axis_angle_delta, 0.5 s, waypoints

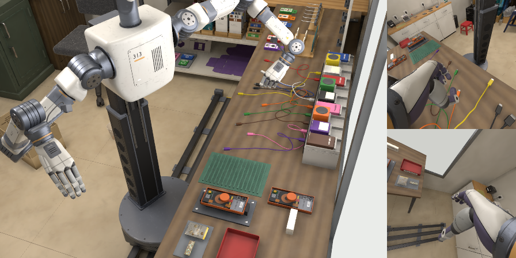R 360 -480 371, 0 0 -100, 100 0 0, 96, tips 15 -12 123, 21 106 124, 4 106 125, -13 107 122, -28 104 102. L 252 536 123, -34 -4 -94, -13 99 0, 13, tips 18 -27 106, 17 -66 108, 7 -44 74, -10 -40 66, -22 -39 59. Base. Camera 1218 -697 1237, -58 47 -66, 67 74 -6

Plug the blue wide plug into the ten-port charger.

right position: 0.0 0.2 0.1; rotation: -0.95 -0.28 0.14 0.1
left rotation: -0.47 -0.16 0.87 0.1; thumb: 0.0 0.0 0.0; index: 0.0 0.0 0.0; middle: 0.0 0.0 0.0; ring: 0.0 -0.1 0.0; little: 0.1 -0.1 -0.1
base: -4.1 7.9 -0.1
